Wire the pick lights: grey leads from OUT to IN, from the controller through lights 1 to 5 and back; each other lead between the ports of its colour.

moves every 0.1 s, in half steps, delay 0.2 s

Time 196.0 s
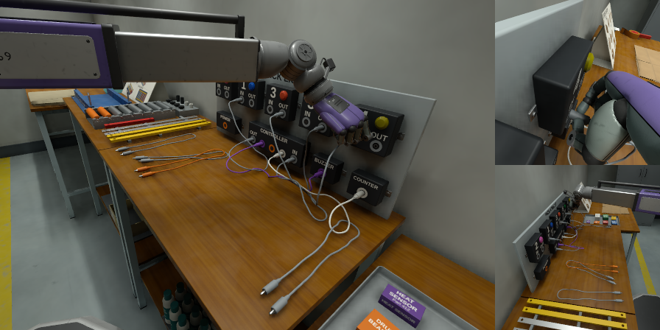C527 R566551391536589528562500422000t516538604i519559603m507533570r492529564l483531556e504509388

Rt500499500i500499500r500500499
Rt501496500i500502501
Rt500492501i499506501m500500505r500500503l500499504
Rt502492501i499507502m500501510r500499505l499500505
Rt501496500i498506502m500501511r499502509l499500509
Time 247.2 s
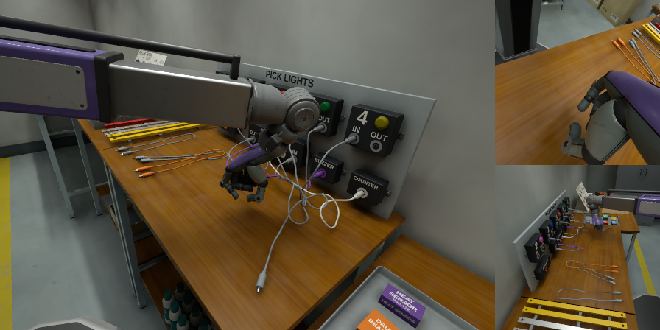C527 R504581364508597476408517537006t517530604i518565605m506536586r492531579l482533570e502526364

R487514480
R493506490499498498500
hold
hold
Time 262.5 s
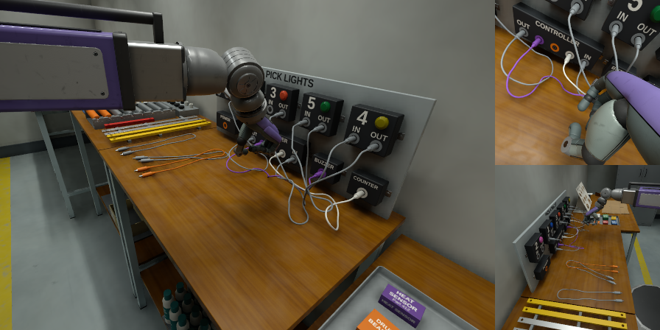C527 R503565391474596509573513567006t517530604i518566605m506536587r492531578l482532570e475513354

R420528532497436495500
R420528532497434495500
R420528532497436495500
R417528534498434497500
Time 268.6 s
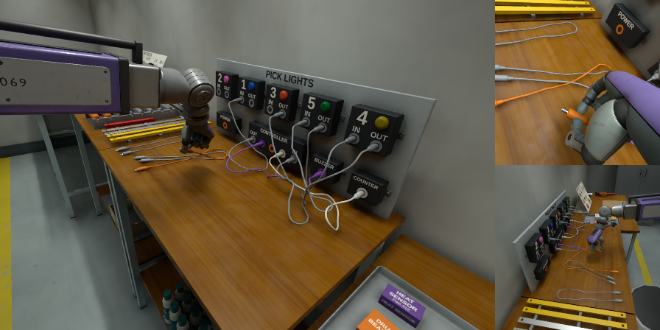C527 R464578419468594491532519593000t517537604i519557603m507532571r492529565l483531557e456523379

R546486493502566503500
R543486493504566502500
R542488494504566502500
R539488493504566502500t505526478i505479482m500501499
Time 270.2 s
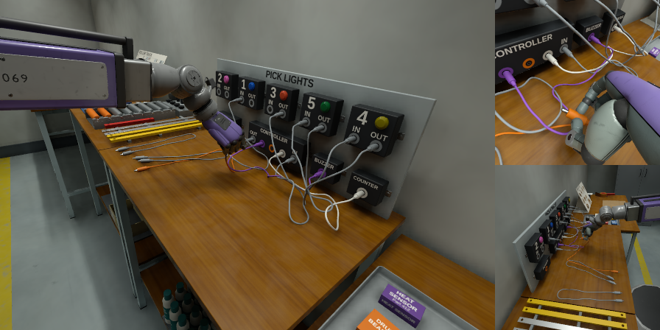C527 R495574419507589545587517453000t517538604i519557603m507533570r492529565l483531557e448523389

R548524535503548493500
R570528554501528497500
R579530563
R572526557
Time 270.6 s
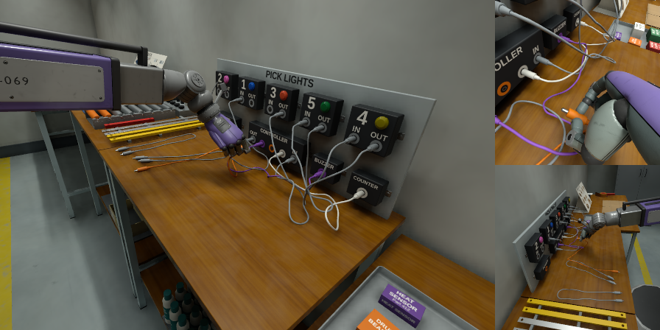C527 R503578424527587540565514425000t517538604i519557603m507533570r492529565l483531557e455529405

R556520544
R541514533
R525508519
R513502508
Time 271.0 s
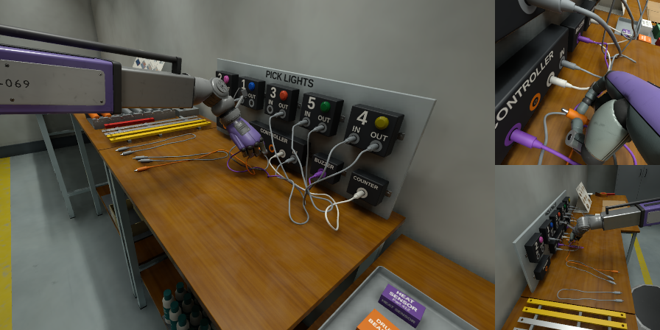C527 R516583434528588539563514424000t517538604i519557603m507533570r492529565l483531557e466533416

hold
hold
R498498497
hold
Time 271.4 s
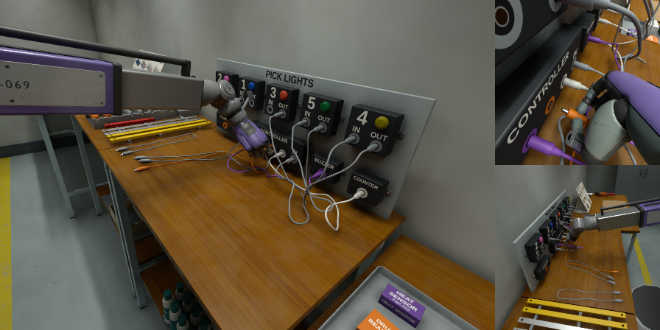C527 R518584436528588539563514424000t517538604i519557603m507533570r492529565l483531557e468533417

hold
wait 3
R506502501502502499500
R511506505503504498500
R516506509503504498500
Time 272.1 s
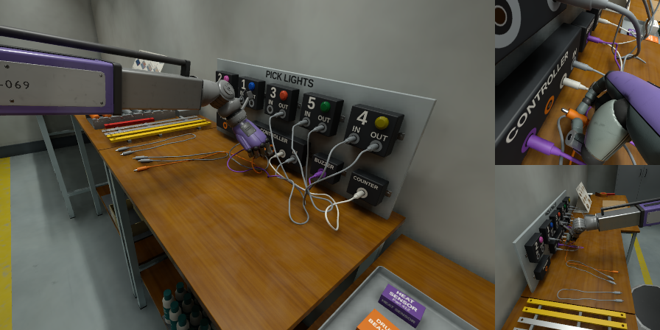C527 R518584436528588539563514424000t517538604i519557603m507533570r492529565l483531557e468534417

R514502510
R513498508
R509496506t505527477i506477480
R507496503
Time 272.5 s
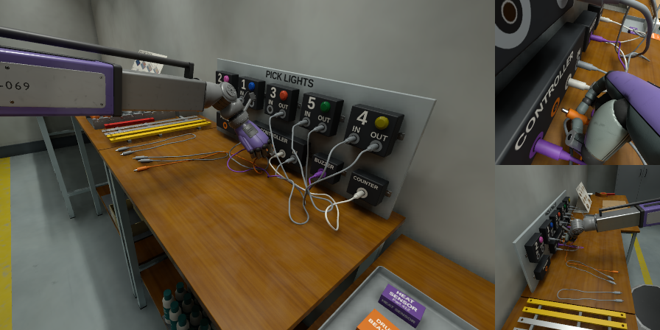C527 R521585438530587540562514423000t517538604i519557603m507533570r492529565l483531557e470535419

R504496502
R504492502
R504488502
R503486501
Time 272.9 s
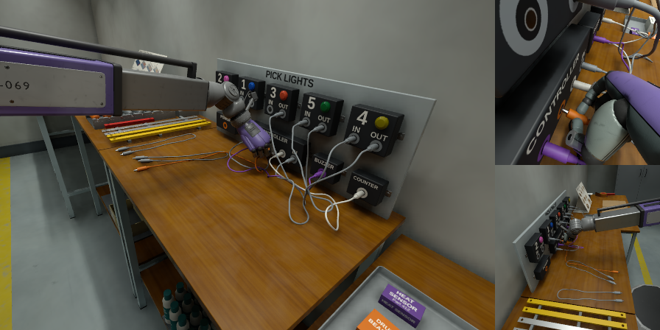C527 R522585439530587540562514423000t517538605i519557603m507533570r492529565l483531557e471535420

R504488502
R505490504
R507494507
R511496509
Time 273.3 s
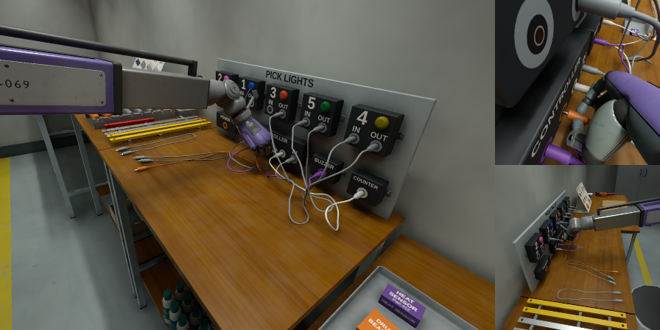C527 R523583440530587540562514423000t516538605i519557603m507533570r492529565l483531557e472533421

R513498513
R511500512
R509500510
hold
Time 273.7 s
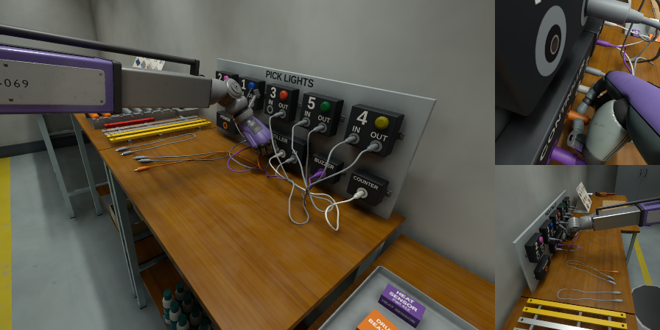C527 R524583441530587540562514423000t515538605i519557603m507533570r492529565l483531557e473533422

hold
hold
R502498503
R498498497
R497498495
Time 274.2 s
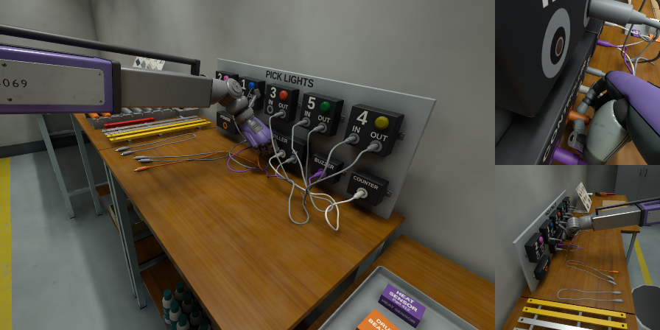C527 R524583441530587540562514422000t514538604i519557603m507533570r492529565l483531557e473533422

R497498495
hold
hold
R499496498
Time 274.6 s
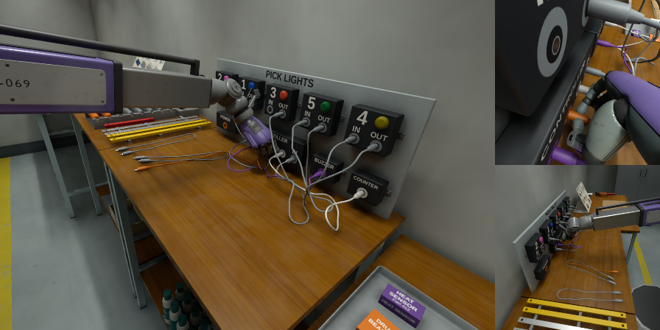C527 R524583441530587540562514423000t516538605i519557603m507533570r492529565l483531557e473533421

R503498501t504522484i504481486
Rt501508495i501493496r500500499
Rt500499500i500501500r500500501
R500498500r499500500
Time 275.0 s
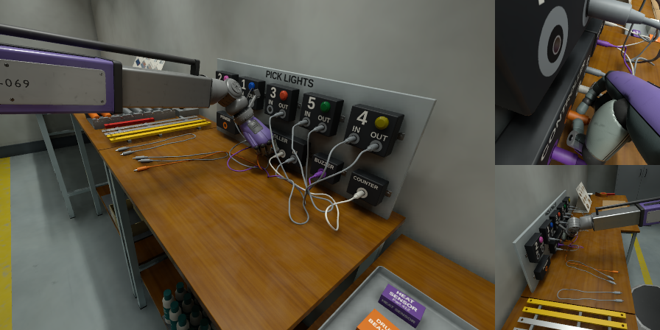C527 R524583441530587540562514423000t515538605i519557603m507533570r492529565l483531557e473533422

Rt501499500i500501500r500500499
Rt501499499r500500499
Rt501497500i500502501
Rt500493499i499506501m500500504r500500503l500500503
Rt501493500i498507502m500501505r500501506l500500505
Rt501496501i499506501m500501512l499501510
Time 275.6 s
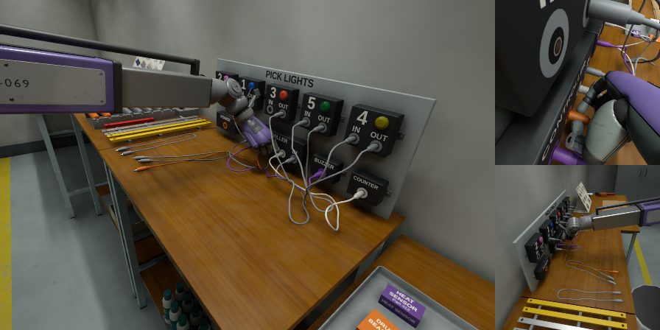C527 R524583441530587540562514423000t516534605i519560604m507533570r492528565l483531557e473533422

Rt502497500i500502500m500501507l500500506
Ri500499500m500501504r499501503
R498498497m500501503r499501503l500501502
R487492487i500499500m500501503r499501503l500502504
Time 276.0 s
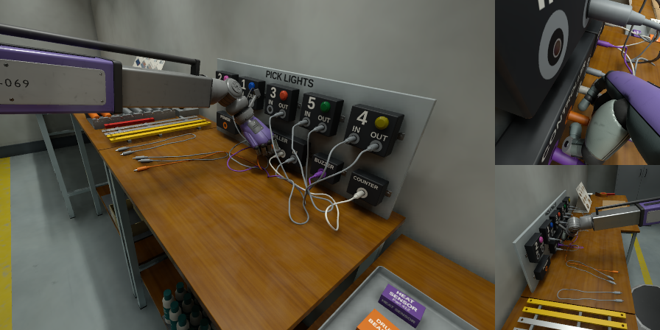C527 R524583441530587540562514423005t517531604i518567605m507533580r492530572l482531565e473533421

R473484475r500501503
R454472456m500501503r500501503
R441462441t500501500m500501503
R425448428500498500500r500500502l500500501
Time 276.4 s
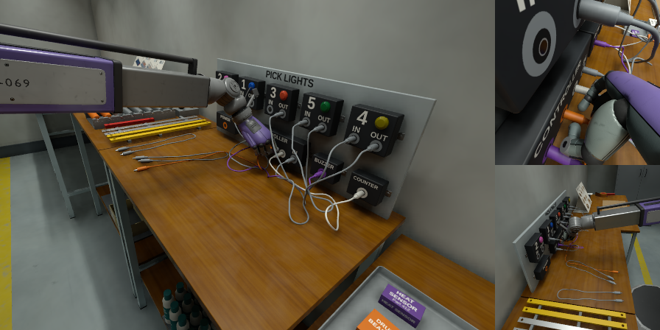C527 R521581438530587540562514423006t518529604i518566605m507534582r491531576l482533568e468531417

R419440422500494500500m499501503r500500501l500500501
R430444436499474503500l500500502
R451458456497452507500t499500500m500501502
R466470475496436508500
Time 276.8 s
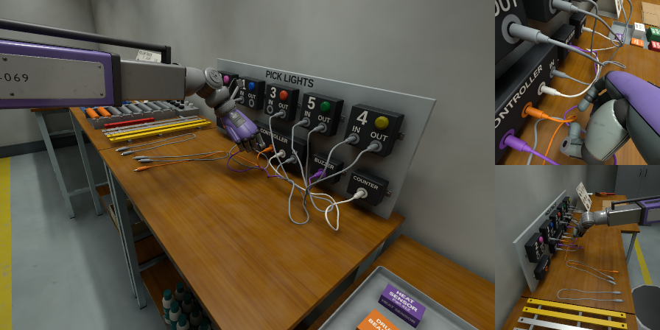C527 R506571425529587541564514425006t518530604i518566605m506535586r491531578l482533569e454522402

R469478487496434508500
R468486492496434508500
R464492497494434506500
R463498499493434504500
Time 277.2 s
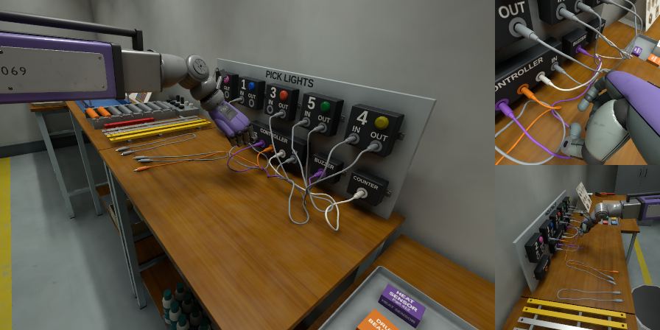C527 R498566421507589546588516455006t517530604i518566605m507536587r491531578l482533570e452517388

R462500501495434503500
R461504500494432502500
R462506501494432502500
R461510502493432500500
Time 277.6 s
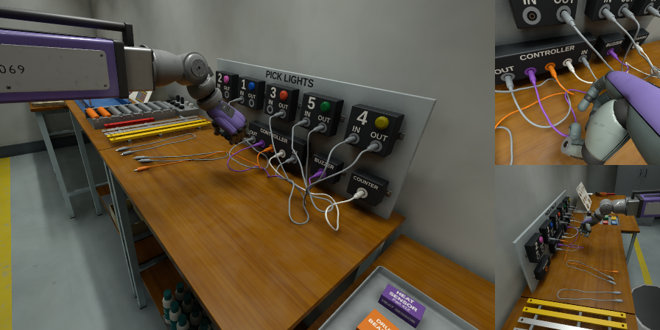C527 R490566421485590540598518496006t517530604i518566605m507536587r491531578l482533570e452516380

R461510502494432502500
R459512504494434499500
R459512504494434499500
R456514503493432497500
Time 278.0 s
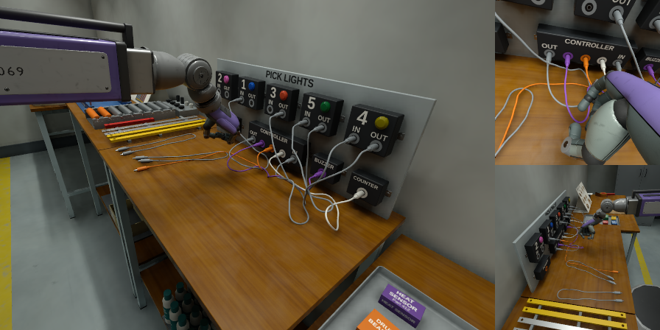C527 R482568421470592526590519539006t517530604i518566605m507536587r491531578l482533570e455517378

R455512501496432498500
R452514501496434498500
R451514502498434497500
R449514503497434495500
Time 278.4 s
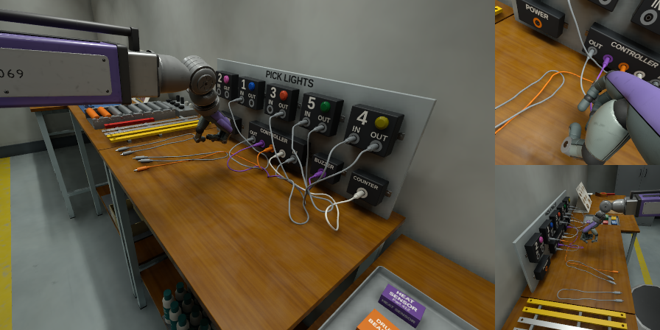C527 R474571421465593507565519573006t517530604i518566605m507536587r491531578l482533570e457518379

R448514501498434494500
R447514500499434496500
R445516501499434496500
R442516503499434496500
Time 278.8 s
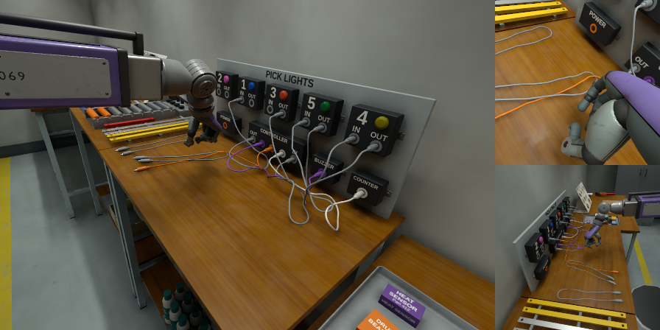C527 R464574422469595491529518594006t517530604i518566605m507536587r491531578l482533570e456520382

R439518503499434496500
R435518500501434497500
R433518501502434499500
R435518500503440498500
